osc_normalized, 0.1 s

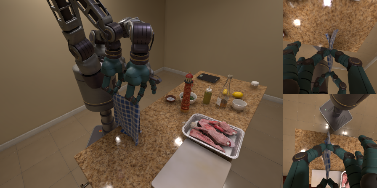R 266 -416 1250, -15 15 -98, 59 81 4, 0, tips 0 -29 231, 37 124 232, 0 -3 231, -37 125 232. L 407 -533 1252, -13 14 -98, -58 -81 -4, 0, tips 0 17 232, 37 -125 232, 0 -10 235, -37 -124 232. Camera 466 -1155 1679, -4 84 -53, 100 1 -6

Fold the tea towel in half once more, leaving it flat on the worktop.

[-0.037, 0.012, 0.061, 0.021, -0.014, 0.102, 1.00, 0.000, 0.000, 0.000, 0.000, 0.000, 0.000, 0.000, 0.000, 0.000, 0.000, 0.000, 0.000, 0.000, 0.077, 0.065, 0.026, -0.016, 0.081, 1.00, 0.000, 0.000, 0.000, 0.000, 0.000, 0.000, 0.000, 0.000, 0.000, 0.000, 0.000, 0.000]
